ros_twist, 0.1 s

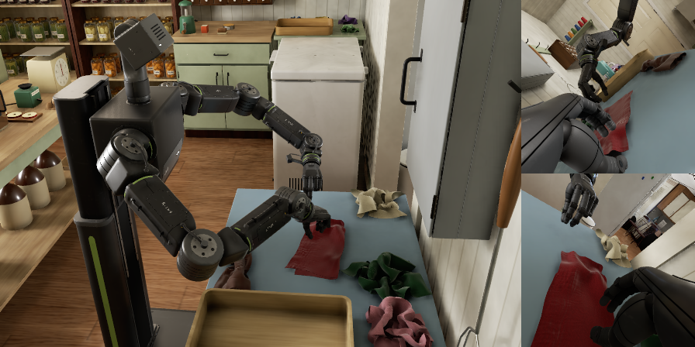R 539 -41 836, 9 10 -99, 61 78 13, 25, tips 12 20 104, 20 58 105, 5 58 105, -8 33 55, -18 33 50. L 508 183 817, 2 -48 -88, -6 88 -48, 32, tips 13 -17 104, 20 -62 105, 5 -62 105, -8 -34 55, -18 -33 50. Base. Camera 561 -1253 1675, -13 87 -47, 99 13 -3

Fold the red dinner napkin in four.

right_twist: {linear: {x: -0.097, y: -0.095, z: -0.035}, angular: {x: -0.07, y: 0.08, z: 0.31}}
right_gripper: {position: 0.026}
right_thumb: {thumb_x: 0.000, thumb_y: 0.000, thumb_z: 0.000}
right_index: {index_x: 0.000, index_y: 0.000, index_z: 0.000}
right_middle: {middle_x: 0.000, middle_y: 0.000, middle_z: 0.000}
right_ring: {ring_x: 0.000, ring_y: 0.000, ring_z: 0.000}
right_little: {little_x: 0.000, little_y: 0.000, little_z: 0.000}
left_twist: {linear: {x: 0.002, y: -0.004, z: -0.005}, angular: {x: -0.05, y: 0.00, z: -0.02}}
left_gripper: {position: 0.032}
left_thumb: {thumb_x: 0.000, thumb_y: 0.000, thumb_z: 0.000}
left_index: {index_x: 0.000, index_y: 0.000, index_z: 0.000}
left_middle: {middle_x: 0.000, middle_y: 0.000, middle_z: 0.000}
left_ring: {ring_x: 0.000, ring_y: 0.000, ring_z: 0.000}
left_little: {little_x: 0.000, little_y: 0.000, little_z: 0.000}
cmd_vel: {linear: {x: 0.000, y: 0.000}, angular: {z: 0.00}}
